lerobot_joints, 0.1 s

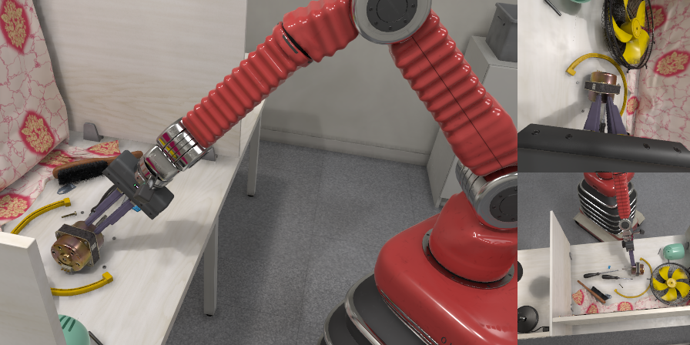R joints 38 37 102 -71 -2 -9, 617 -453 84, 55 -38 -74, 47 -60 65, 13. Camera 766 279 715, -49 -66 -57, -83 56 7
{"j1.pos": 38.0, "j2.pos": 37.0, "j3.pos": 101.8, "j4.pos": -70.8, "j5.pos": -2.4, "j6.pos": -8.7, "grip.pos": 10}

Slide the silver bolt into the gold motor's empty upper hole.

{"j1.pos": 37.8, "j2.pos": 37.1, "j3.pos": 101.5, "j4.pos": -74.6, "j5.pos": -2.2, "j6.pos": -4.8, "grip.pos": 10}
